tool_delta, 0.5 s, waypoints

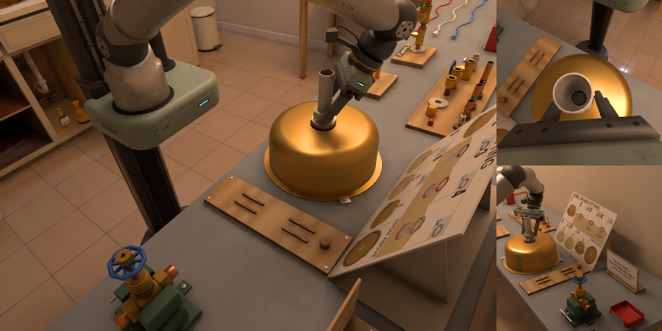R 137 432 659, -53 85 3, 6 0 100, 59. Camera 584, -7 67 74, 100 10 0

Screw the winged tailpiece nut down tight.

R501497502439500597491
